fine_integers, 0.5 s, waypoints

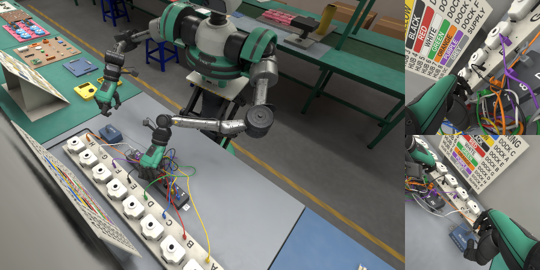R 481 -213 144, 0 0 -100, 98 21 0, 13, tips 18 27 106, 17 67 108, 6 43 74, -10 40 66, -21 39 60. L 574 94 54, 9 28 -96, -99 8 -7, 11, tips 17 -28 106, 18 -66 108, 6 -43 75, -10 -40 66, -21 -39 60. Base. Camera 859 465 796, -57 -34 -74, -57 82 6
48119,-21322,14439,-19741,-24393,-12,1349,1755,2698,10628,1718,6746,10779,596,4348,7397,-970,3993,6595,-2136,3898,5972,57373,9379,5395,-19634,21012,2100,1118,1749,-2825,10643,1782,-6556,10766,620,-4331,7457,-992,-4025,6649,-2145,-3920,5991,0,0,0

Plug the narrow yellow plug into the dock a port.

48120,-21322,14437,-19741,-24393,-13,1351,1730,2641,10642,1666,6718,10816,615,4355,7435,-973,4001,6577,-2077,3882,5942,57314,9076,4437,-19631,21011,2068,1141,1756,-2775,10647,1779,-6566,10771,619,-4333,7469,-997,-4027,6655,-2124,-3921,6000,-2,3,0
